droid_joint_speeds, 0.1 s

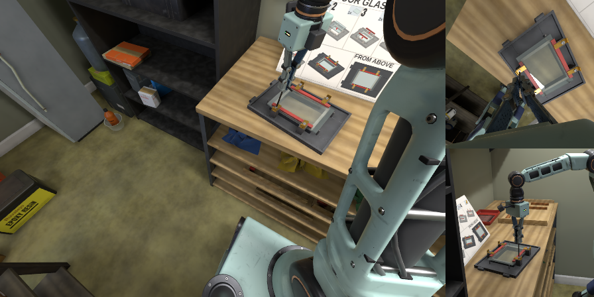R joints -43 21 -20 86 7 75 -35, 470 239 1030, -1 0 -100, 85 -53 0, 4. Torso joints 271. Base. Head 30 58. Camera -21 170 1393, 46 27 -85, 51 -86 0

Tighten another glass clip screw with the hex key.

[0.29, -0.04, 0.40, 0.00, -0.17, -0.01, -1.93, 1.00, 0.000, 0.000, 0.000, 0.00, 0.00, 0.00]
